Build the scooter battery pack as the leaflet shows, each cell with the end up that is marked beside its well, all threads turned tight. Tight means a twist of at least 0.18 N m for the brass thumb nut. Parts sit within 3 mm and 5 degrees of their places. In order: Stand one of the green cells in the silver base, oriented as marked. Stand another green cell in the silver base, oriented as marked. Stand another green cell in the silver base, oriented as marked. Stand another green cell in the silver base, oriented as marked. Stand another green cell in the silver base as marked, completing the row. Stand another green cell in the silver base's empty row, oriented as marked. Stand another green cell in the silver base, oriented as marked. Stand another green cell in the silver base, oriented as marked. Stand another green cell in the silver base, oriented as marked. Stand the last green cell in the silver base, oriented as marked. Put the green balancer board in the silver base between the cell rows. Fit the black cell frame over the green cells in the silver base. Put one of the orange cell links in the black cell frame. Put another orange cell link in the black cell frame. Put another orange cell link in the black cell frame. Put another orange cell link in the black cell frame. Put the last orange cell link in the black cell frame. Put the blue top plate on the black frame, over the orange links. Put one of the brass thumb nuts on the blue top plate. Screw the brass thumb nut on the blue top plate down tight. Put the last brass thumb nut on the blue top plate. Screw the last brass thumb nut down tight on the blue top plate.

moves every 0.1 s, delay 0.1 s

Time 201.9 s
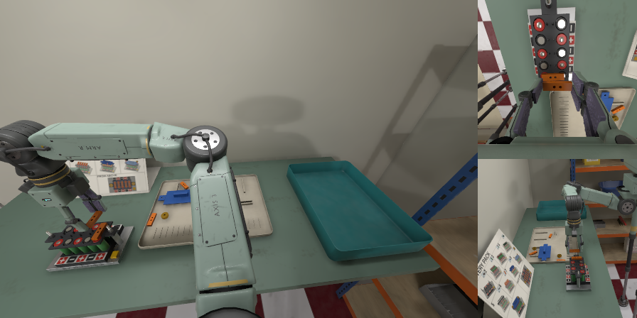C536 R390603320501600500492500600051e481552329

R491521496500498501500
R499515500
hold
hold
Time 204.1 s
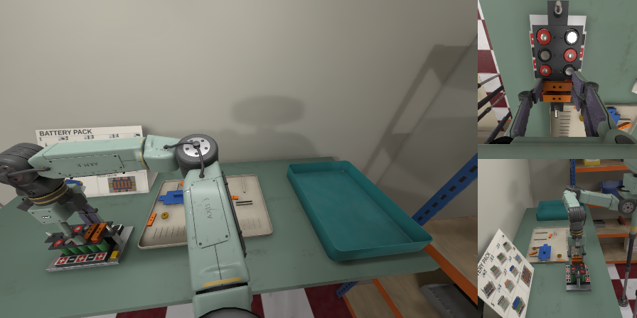C536 R386613318500600500488500599052e476557329

hold
hold
R500495500
R500484500
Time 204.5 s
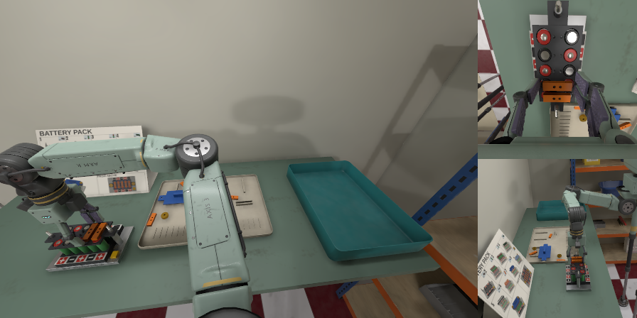C536 R386613318500600500488500599063e476557329

R505473503500502500500
R516467508500507500500
R529472515500514500500
R541488520500519500500
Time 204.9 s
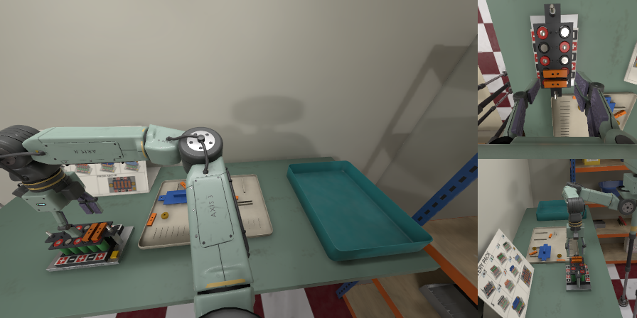C536 R391602320500600500495500600063e478553329

R547502523500522500500
R547508524500523500500
R547509524500523499500
R548509524499522499500
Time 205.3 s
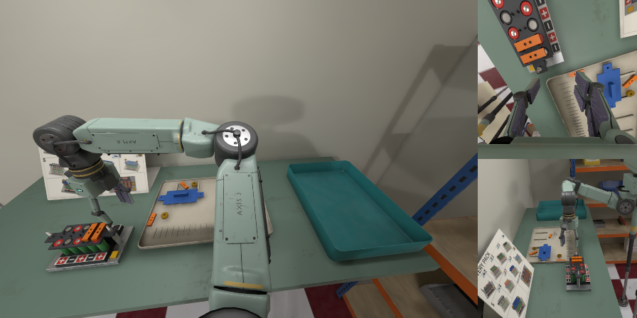C536 R410602329499600500527500596063e498550330

R548509524499522499500
R548509524500523500500
R547509524500523500500
R548509525500523499500
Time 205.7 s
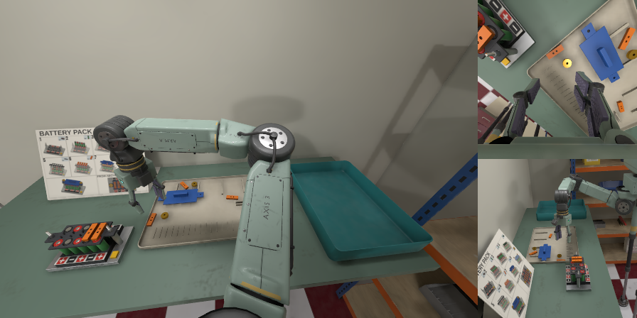C536 R430606340499600500557500582063e517550328

R548509524500522499500
R548509524500522499500
R548509524500523500500
R547509524500522500500
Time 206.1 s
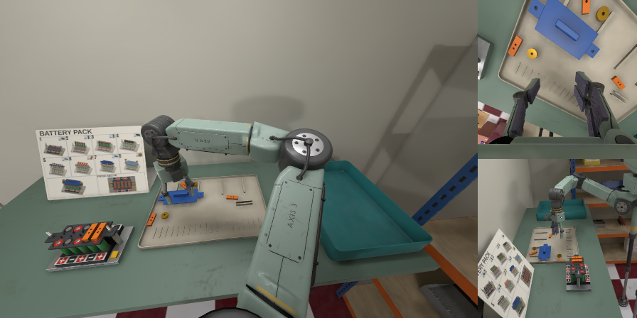C536 R450610350500600500580500560063e534551322

R547509524500522500500
R547509524500522499500e527506485
R547509523500523499500
R547508523500523499500
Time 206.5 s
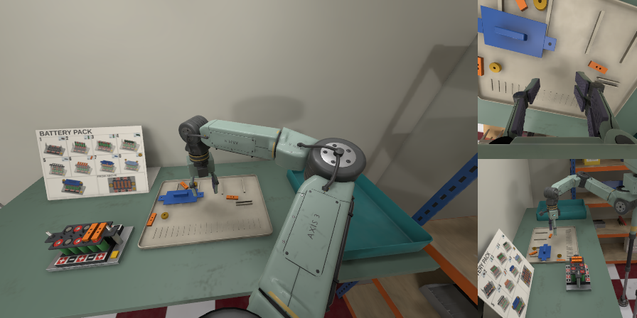C536 R470614360500600500595500530063e547552315

R547509524500522500500
R547510524501521500500
R537513519501517499500
R520517510500510499500
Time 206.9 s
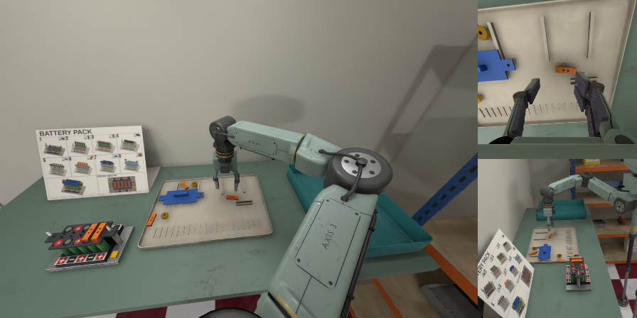C536 R490618370500600500600500499063e555554309

R506516503
R501509500
hold
hold
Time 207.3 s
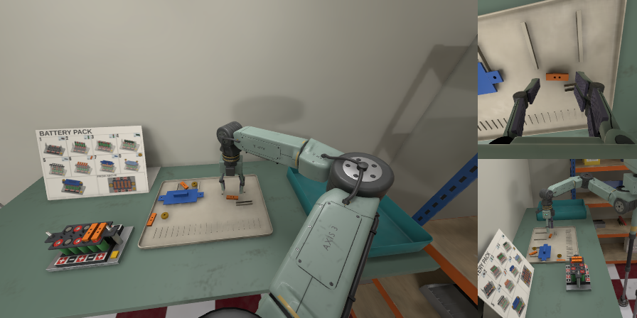C536 R493623371500600500600500493063e557557308

R500508500
R500517500
R499523500
R499522500
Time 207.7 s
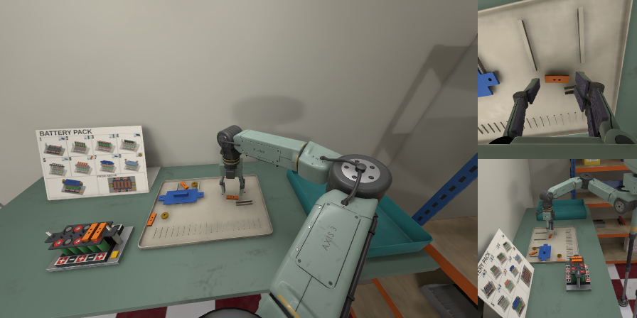C536 R493628371500600500600500494063e557558309

R500516500
R500511500
R500506500
hold
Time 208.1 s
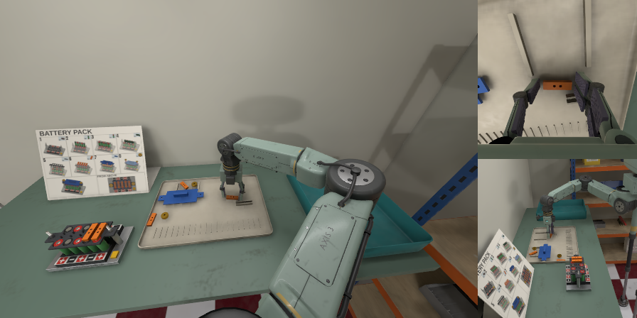C536 R493634371500600500600500494063e558562310

hold
hold
R500500500500500500460
R500500500500500500460
R500500500500500500460
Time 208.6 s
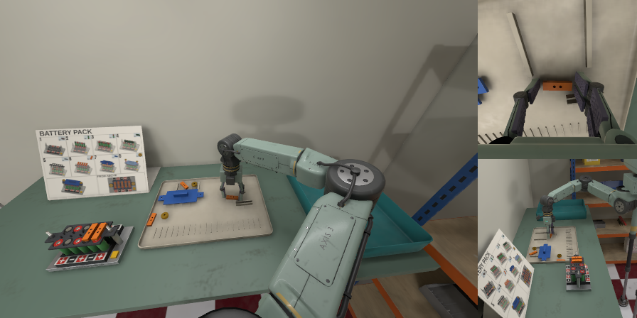C536 R493634371500600500600500494059e558562310

R500500500500500500460
R500500500500500500490
R500500500500500500490
R500500500500500500490
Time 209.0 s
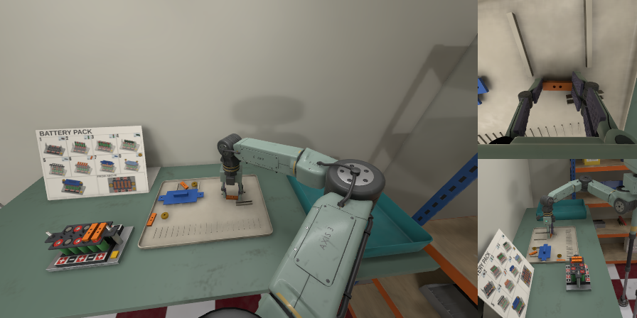C536 R493634371500600500600500494052e558562310

hold
R500493500
R500481500
R494467497500497500500
R484459492500493500500
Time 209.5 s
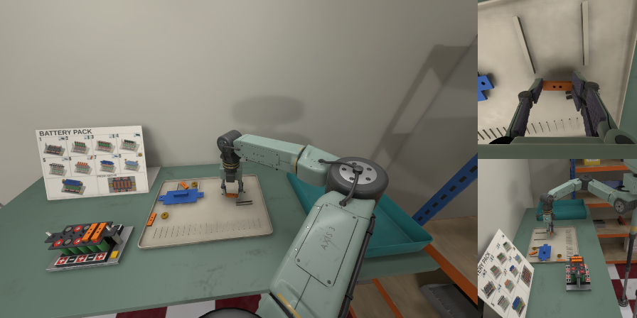C536 R492629371500600500600500494051e558560309

R470463486500487500500
R458474480500481500500
R451486476499478500500
R449491476499478500500
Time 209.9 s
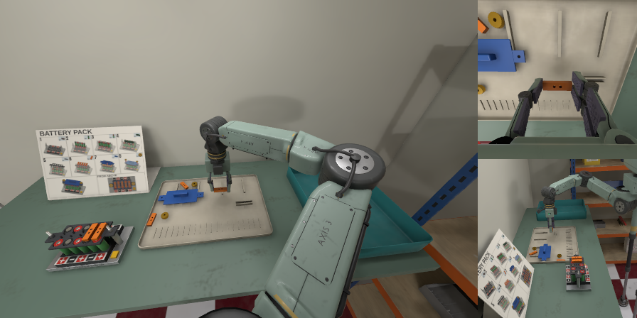C536 R479616365500600501599500515051e553553311

R447491475500477500500
R448491475500477500500
R448491475500477501500
R448491475499477501500
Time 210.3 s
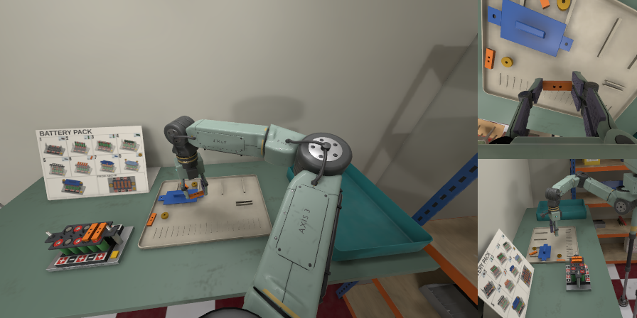C536 R457612354501600500588499547051e542551318

R448491475500477500500
R449491476500477500500
R449491475500477501500
R449491475500477501500e457503513
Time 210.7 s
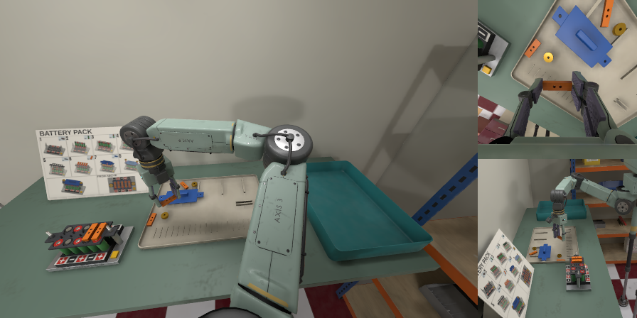C536 R435608344501600500568499574051e525550325

R447491475500477501500
R447492475500477500500
R448492475500477500500
R448491475500477501500
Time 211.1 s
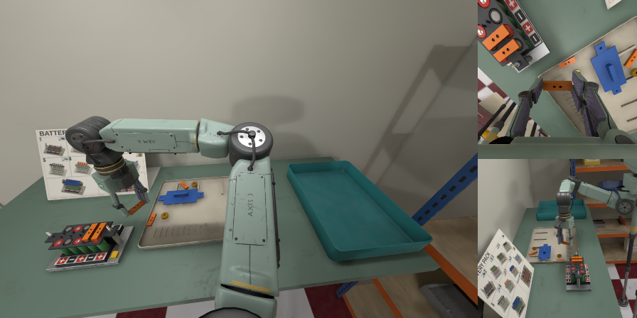C536 R413605333501600500539500592051e506550329

R449491476500478501500
R449491476500478501500
R451498476500478501500
R454509478500480501500
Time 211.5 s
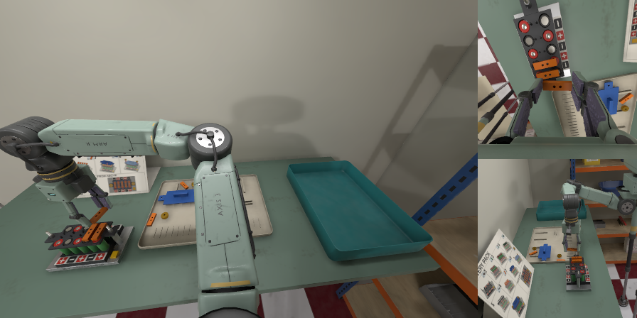C536 R392601323500600500507500600051e484550329

R466519484500485501500
R482524492500492500500
R495520498
R500510500500500501500
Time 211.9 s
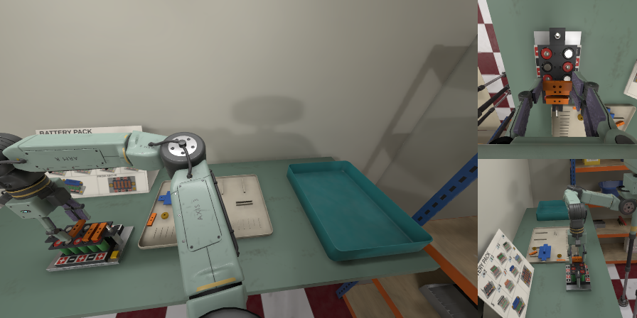C536 R380608317501600500489500599051e469555326

hold
hold
R500500500
R500502500
R500504500500500499500
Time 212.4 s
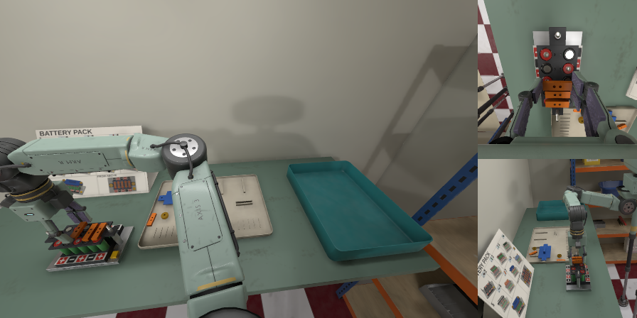C536 R380610317500600500489500599051e469556327

R500505500501500498500
R500506500
R500506500
R500506500
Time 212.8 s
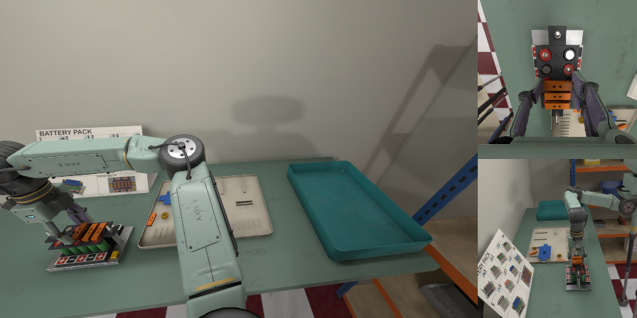C536 R380612317502600501489500599051e468557327

R500504500
hold
R500501500
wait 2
R500501500500500500511
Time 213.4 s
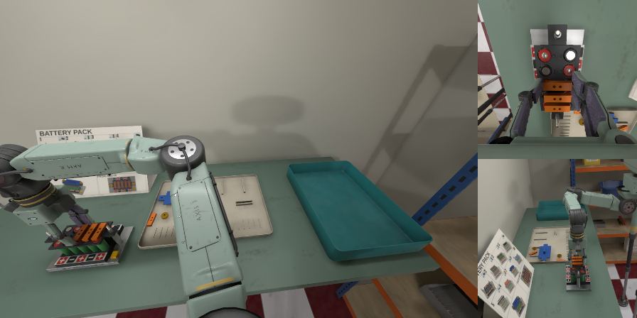C536 R380613317501600501489500599051e468557327

hold
hold
hold
R500493500
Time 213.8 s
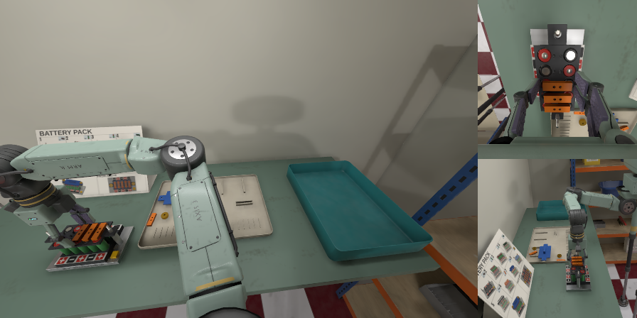C536 R380614317501600500489500599063e468557327

R500481500
R505471503500506500500
R514466509500518500500
R523474516500530500500
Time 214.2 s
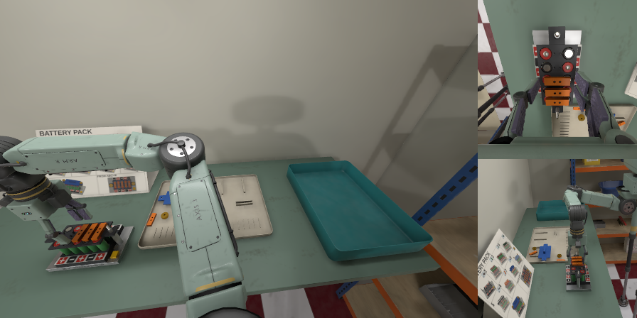C536 R380607317501600500492500600063e469554326

R529492521500537500500
R532506523500541500500
R533511523500542500500
R533511522500542500500e534507508
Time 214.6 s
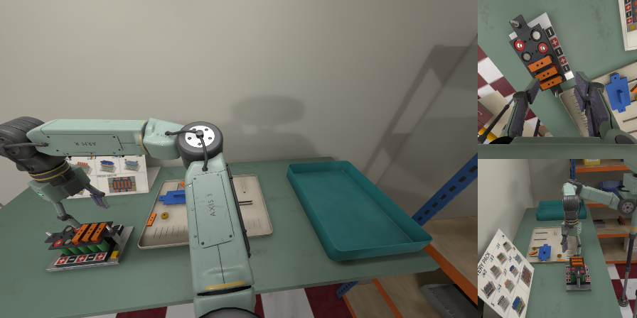C536 R392602325501600500541499591063e481549327

R533510523500542500500e534512508
R532510523500542501500e533508505
R533510523500543500500e533498500
R530517521500539500500
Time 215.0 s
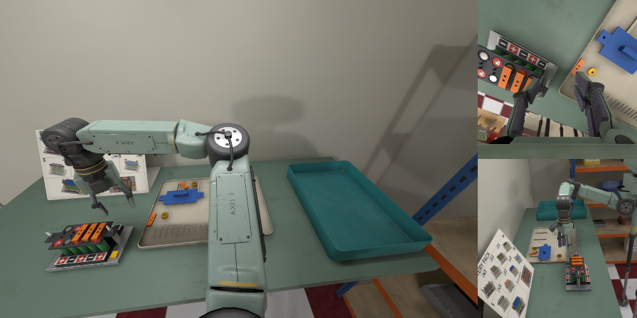C536 R405606335500600500586500551063e495551330

R526529519500534500500
R518535513500524500500
R509532506500512499500
R502521501
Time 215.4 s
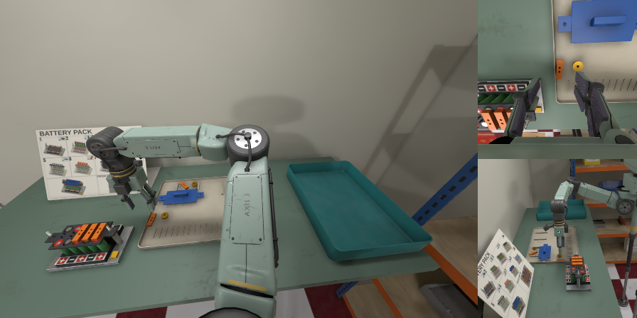C536 R416617342500600500600501505063e506553330

hold
hold
hold
R500500500
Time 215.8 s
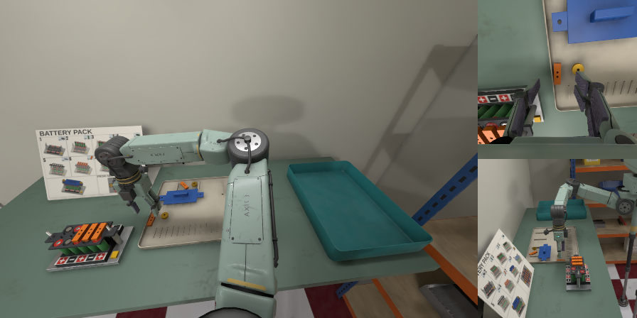C536 R417622343500600500600500502063e506555331

R500500500500500500468
hold
hold
hold
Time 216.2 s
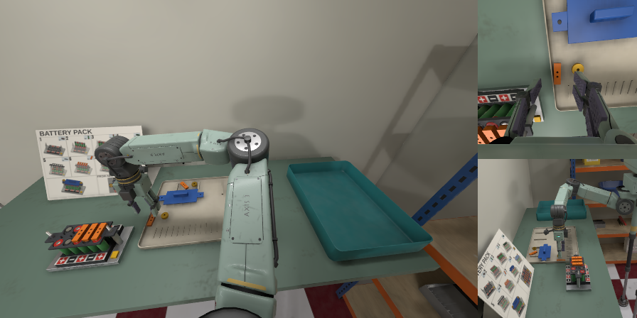C536 R417622343500600500600500502054e506555331

hold
hold
hold
hold
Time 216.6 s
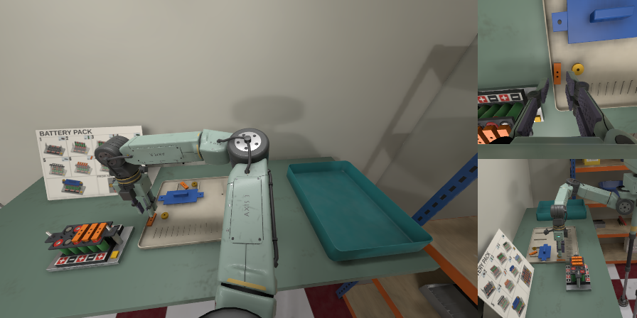C536 R417622343500600500600500502031e506555331

R499502500
R495509500
R490516499
R488519499
R489517500
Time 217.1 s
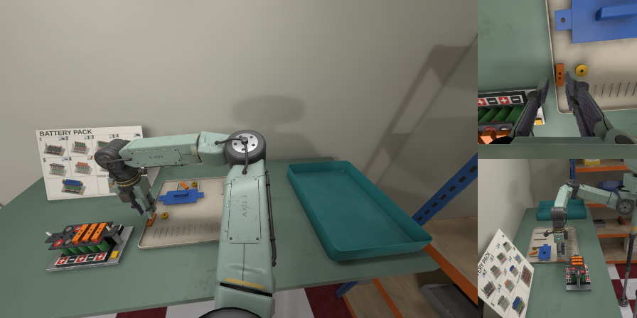C536 R414626343500600500600500502031e504556332

R492513500
R497508500
R500505500
R500505500
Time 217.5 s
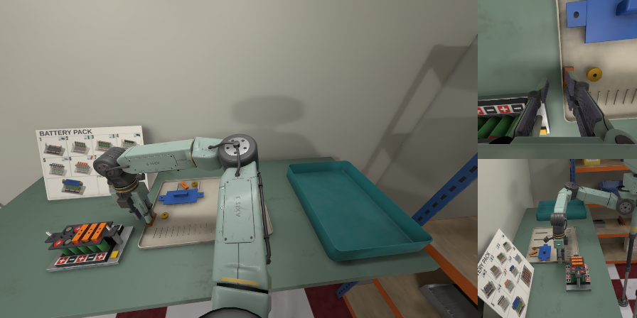C536 R411631342501600500600499502031e500559333

R501505501
R502503501
R504502503
R506502503
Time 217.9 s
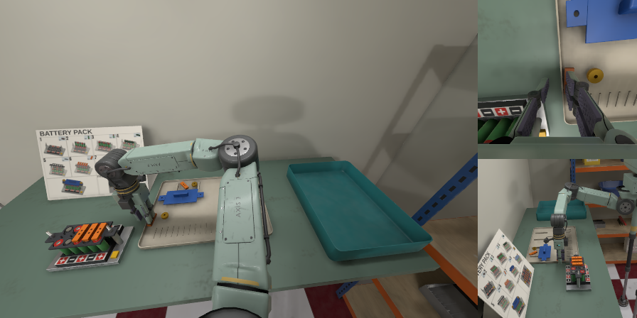C536 R412633343500600500600500502030e500560333

R506502504
R505501503
R504498502
R503493501
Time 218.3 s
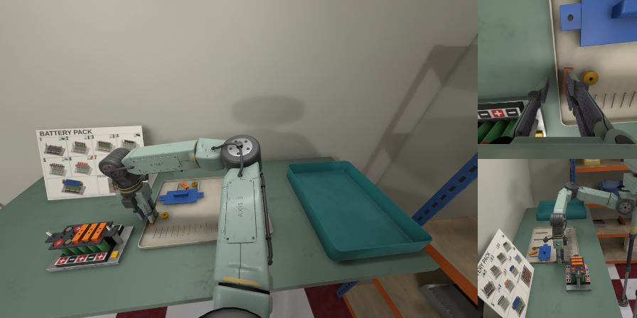C536 R413633344500600500600500502030e502560333

R505485500
R509479499
R511477499
R510479500
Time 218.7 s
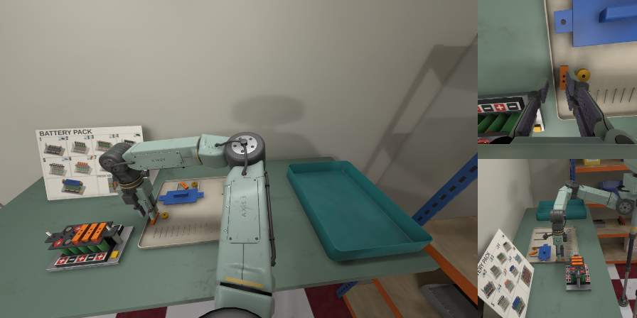C536 R416627344500600500600500502031e505557332

R506488500500500500500
hold
hold
hold
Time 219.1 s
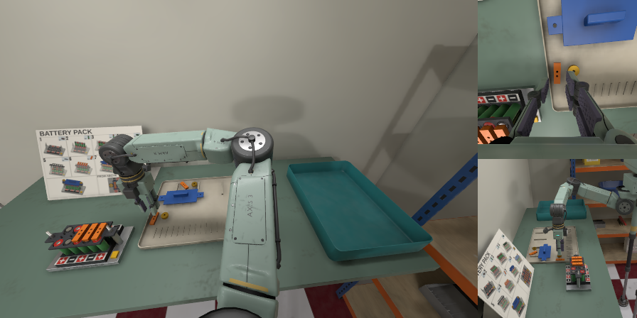C536 R419621344500600500600500502031e508554330

R500499500500492500533
R501499500500482500500
R501498500500472500500
R501498500500466500500
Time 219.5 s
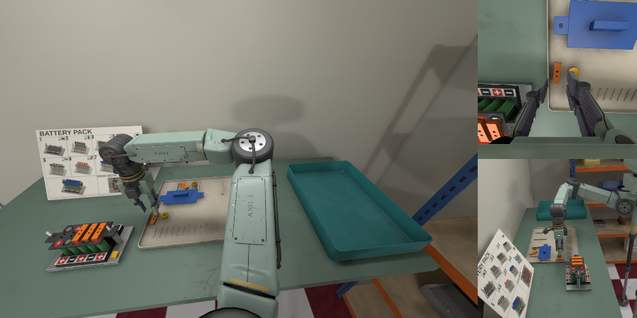C536 R419621344500600500598500519037e508554331

R500497500500462500500
R501498500500462500500
R501498500500462500500
R501497500500461500500
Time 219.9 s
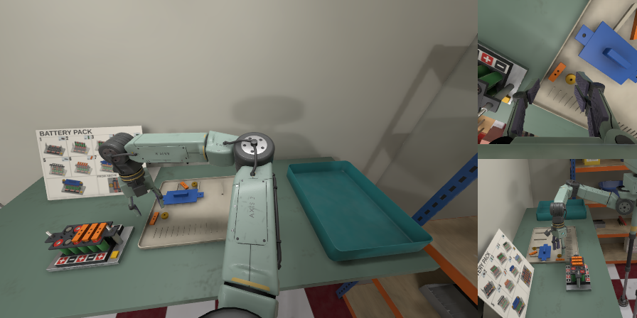C536 R419620344500600500574500568064e509557331

R501497500500461500500
R501498501500461500500
R501499500500462500500
R501500500500465500500
